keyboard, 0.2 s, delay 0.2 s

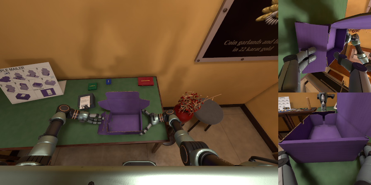R 4 774 308, -94 34 -3, -3 0 100, 126, tips 0 -92 134, 12 91 135, -12 88 137. L -272 722 300, 82 58 2, 58 -82 1, 46, tips 0 33 146, 12 -31 147, -12 -31 147. Base. Head 0 53. Camera 817, 0 80 60, 100 0 0

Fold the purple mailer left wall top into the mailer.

R> thumb 0 -4 -2 index 0 4 -1 middle 0 3 -2 L> a20 r2 s1 l2 z8 thumb 0 2 0 index 0 -3 0 middle 0 -4 0
